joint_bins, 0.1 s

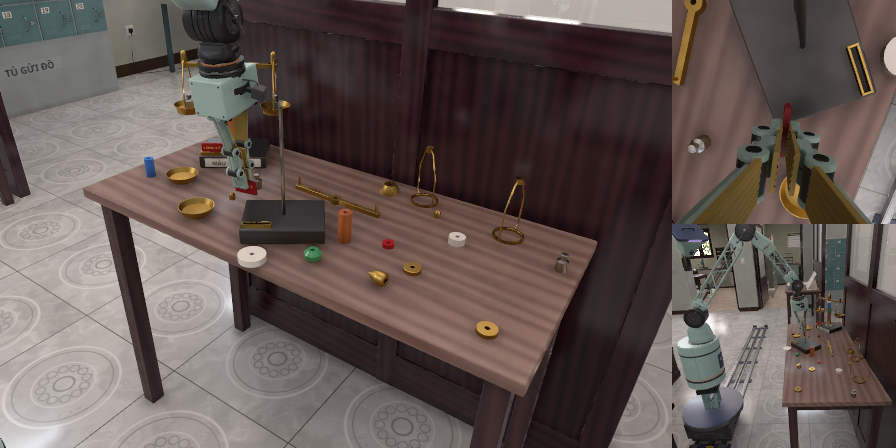R joints 0 34 110 -4 29 95, 782 -8 859, 11 -3 -99, -99 3 -11, 5. Torso joints 11. Base. Camera -106 -638 1365, 79 35 -50, 42 -91 2

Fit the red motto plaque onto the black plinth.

132 124 136 131 120 107 0 128 128 128 128
